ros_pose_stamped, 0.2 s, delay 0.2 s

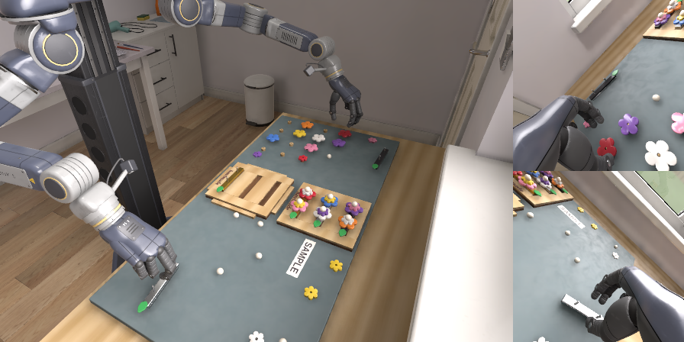R 409 -358 71, 0 0 -100, 99 10 0, 27, tips 15 26 125, 24 68 126, 6 68 125, -10 40 66, -21 39 60. L 563 369 89, 0 -1 -100, -96 26 -1, 48, tips 15 -15 124, 24 -78 125, 7 -78 125, -10 -40 66, -21 -39 59. Base. Camera 798 -617 614, -40 69 -60, 88 48 -3
right_pose: {position: {x: 0.4085, y: -0.3579, z: 0.0713}, orientation: {x: -0.670, y: -0.742, z: -0.001, w: 0.001}}
right_gripper: {position: 0.0269}
right_thumb: {thumb_x: 0.0151, thumb_y: 0.0261, thumb_z: 0.1246}
right_index: {index_x: 0.0236, index_y: 0.0680, index_z: 0.1256}
right_middle: {middle_x: 0.0059, middle_y: 0.0681, middle_z: 0.1249}
right_ring: {ring_x: -0.0099, ring_y: 0.0400, ring_z: 0.0660}
right_little: {little_x: -0.0214, little_y: 0.0390, little_z: 0.0596}
left_pose: {position: {x: 0.5629, y: 0.3688, z: 0.0890}, orientation: {x: -0.607, y: 0.795, z: -0.004, w: 0.000}}
left_gripper: {position: 0.0482}
left_thumb: {thumb_x: 0.0147, thumb_y: -0.0150, thumb_z: 0.1241}
left_index: {index_x: 0.0236, index_y: -0.0781, index_z: 0.1255}
left_middle: {middle_x: 0.0068, middle_y: -0.0784, middle_z: 0.1253}
left_ring: {ring_x: -0.0097, ring_y: -0.0402, ring_z: 0.0659}
left_little: {little_x: -0.0214, little_y: -0.0386, little_z: 0.0591}
base: {forward: 0.0000, left: 0.0000, turn_left: 0.000}

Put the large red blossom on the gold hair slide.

right_pose: {position: {x: 0.4085, y: -0.3582, z: 0.0712}, orientation: {x: -0.670, y: -0.742, z: -0.001, w: 0.001}}
right_gripper: {position: 0.0272}
right_thumb: {thumb_x: 0.0153, thumb_y: 0.0258, thumb_z: 0.1248}
right_index: {index_x: 0.0237, index_y: 0.0681, index_z: 0.1253}
right_middle: {middle_x: 0.0059, middle_y: 0.0683, middle_z: 0.1250}
right_ring: {ring_x: -0.0099, ring_y: 0.0401, ring_z: 0.0663}
right_little: {little_x: -0.0212, little_y: 0.0390, little_z: 0.0600}
left_pose: {position: {x: 0.5761, y: 0.3921, z: 0.0696}, orientation: {x: -0.681, y: 0.732, z: 0.000, w: 0.001}}
left_gripper: {position: 0.0481}
left_thumb: {thumb_x: 0.0148, thumb_y: -0.0151, thumb_z: 0.1241}
left_index: {index_x: 0.0236, index_y: -0.0782, index_z: 0.1254}
left_middle: {middle_x: 0.0067, middle_y: -0.0784, middle_z: 0.1253}
left_ring: {ring_x: -0.0098, ring_y: -0.0403, ring_z: 0.0657}
left_little: {little_x: -0.0212, little_y: -0.0386, little_z: 0.0590}
base: {forward: 0.0001, left: -0.0001, turn_left: 0.000}
